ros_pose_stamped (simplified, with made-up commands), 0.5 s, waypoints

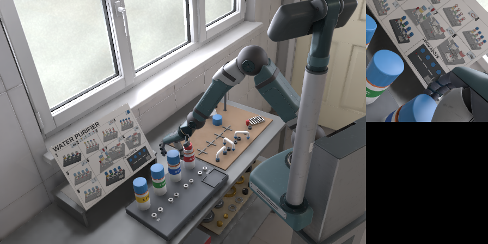R 498 316 173, 2 -1 -100, 81 58 1, 68, tips 15 5 125, 21 88 126, 4 88 126. Base. Camera -571 822 1166, 72 -39 -57, -51 -86 -6
pose: {position: {x: 0.4979, y: 0.3159, z: 0.1726}, orientation: {x: 0.457, y: 0.889, z: 0.000, w: 0.010}}
gripper: {position: 0.0685}
thumb: {thumb_x: 0.0146, thumb_y: 0.0048, thumb_z: 0.1246}
index: {index_x: 0.0215, index_y: 0.0881, index_z: 0.1255}
middle: {middle_x: 0.0040, middle_y: 0.0884, middle_z: 0.1257}
base: {forward: 0.0000, left: 0.0000, turn_left: 0.000}

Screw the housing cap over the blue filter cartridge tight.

pose: {position: {x: 0.5106, y: 0.3533, z: 0.1803}, orientation: {x: 0.449, y: 0.891, z: 0.054, w: 0.026}}
gripper: {position: 0.0678}
thumb: {thumb_x: 0.0150, thumb_y: 0.0061, thumb_z: 0.1248}
index: {index_x: 0.0214, index_y: 0.0890, index_z: 0.1255}
middle: {middle_x: 0.0041, middle_y: 0.0891, middle_z: 0.1256}
